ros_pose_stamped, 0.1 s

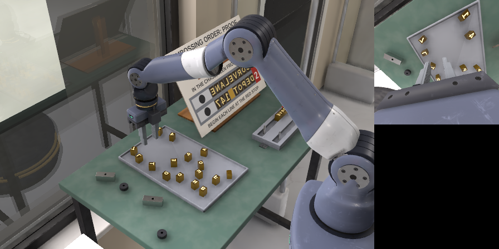R 628 -122 93, 0 0 -100, -50 -86 1, 32. Base. Camera 212 780 874, 25 -76 -60, -95 -30 -2
pose: {position: {x: 0.6278, y: -0.1224, z: 0.0926}, orientation: {x: 0.965, y: -0.261, z: -0.001, w: 0.003}}
gripper: {position: 0.0323}
base: {forward: 0.0000, left: 0.0000, turn_left: 0.000}

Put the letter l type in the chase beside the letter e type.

pose: {position: {x: 0.6530, y: -0.1014, z: 0.0687}, orientation: {x: 0.977, y: -0.214, z: 0.003, w: 0.000}}
base: {forward: -0.0001, left: 0.0000, turn_left: 0.000}
